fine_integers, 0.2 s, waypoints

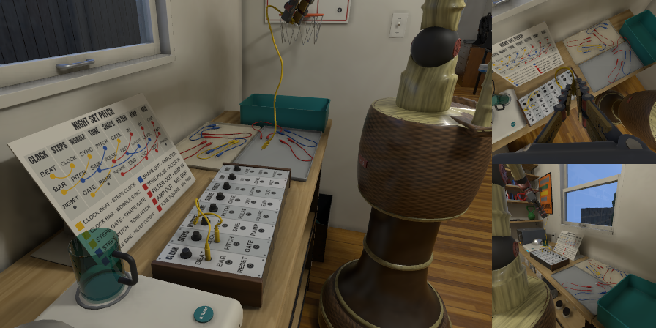R 528 243 1315, 33 -37 -87, -74 -67 0, 8. Base. Camera 687 1012 1318, -7 -90 -42, -100 8 0
52810,24306,131452,26088,-11539,6924,824,0,0,0

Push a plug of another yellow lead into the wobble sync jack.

52697,24542,130636,26085,-11537,6927,18,0,4,2
